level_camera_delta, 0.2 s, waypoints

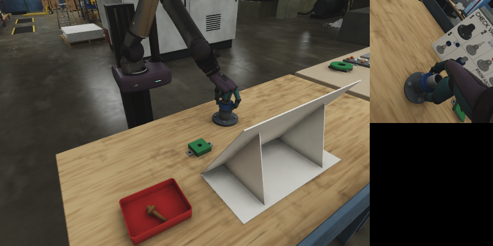R 151 435 775, -1 100 0, 85 1 -53, 51, tips 15 14 124, 24 80 125, 6 80 125, -10 42 56, -22 42 51. Base. Camera 1374, -2 56 83, 100 4 0

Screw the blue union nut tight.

R501501501499543499486t502516498i499494500m500492498r499501499l501500500
